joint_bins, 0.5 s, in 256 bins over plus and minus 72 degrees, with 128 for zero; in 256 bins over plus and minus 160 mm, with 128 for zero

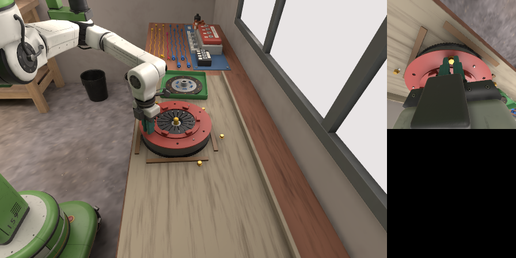R joints -94 82 108 124 -73 -80 97, 596 171 114, 0 0 -100, -78 63 0, 13. Torso joints 545. Base. Camera 734 -451 696, 4 73 -68, 100 0 6

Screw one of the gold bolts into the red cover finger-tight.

132 136 133 128 125 136 181 19 127 128 128 128
